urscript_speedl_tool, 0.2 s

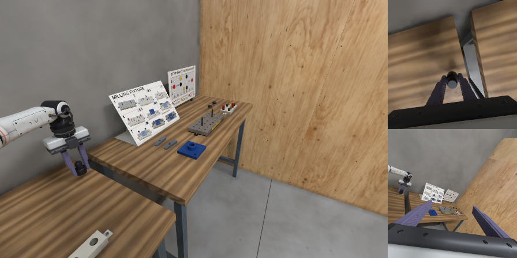R 255 3 115, -34 7 94, 84 -42 34, 128. L -461 464 523, 0 100 0, 59 0 81, 37. Base. Head 28 28. Camera 1398, 0 47 88, 100 0 0

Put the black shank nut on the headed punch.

speedl(in_tool([0.000, 0.000, 0.000, 0.00, 0.00, 0.00]), a=5) # right
rq_move(0) # right
speedl(in_tool([-0.039, 0.021, -0.179, 0.00, 0.00, 0.00]), a=5) # left
rq_move(255) # left
set_base([0.000, 0.000, 0.00])
set_head([0.00, 0.00])
